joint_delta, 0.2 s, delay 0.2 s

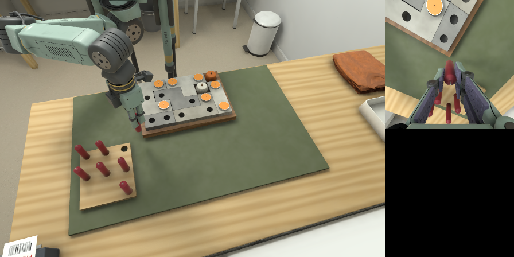R joints 44 110 -70 108 -65 101 -67, 642 106 152, 0 0 -100, 69 72 0, 19. Torso joints 618. Base. Camera 1011 282 701, -53 0 -85, -4 100 3

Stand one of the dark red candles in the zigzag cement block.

R396531517570550466680496 T499 B500500500
